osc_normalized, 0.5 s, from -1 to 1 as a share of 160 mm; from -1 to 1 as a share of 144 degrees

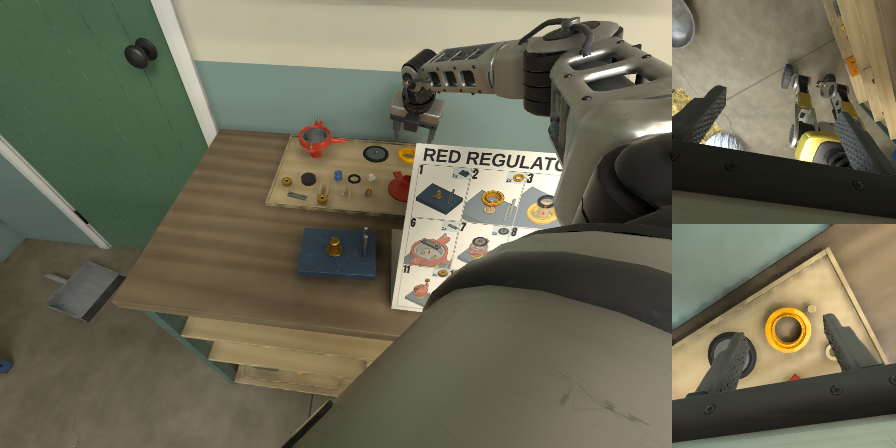R 477 -637 881, 15 -34 -93, -91 -41 1, 76. L 292 278 1247, 0 0 -100, 0 -100 0, 110. Base. Head -41 51. Camera 98 -50 1342, 48 -41 -77, -65 -76 0

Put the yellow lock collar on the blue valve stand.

[0.002, -0.011, -0.131, 0.000, 0.000, 0.000, -0.38, 0.000, 0.000, 0.000, 0.000, 0.000, 0.000, -1.00, 0.000, 0.000, 0.000, 0.000, 0.000]
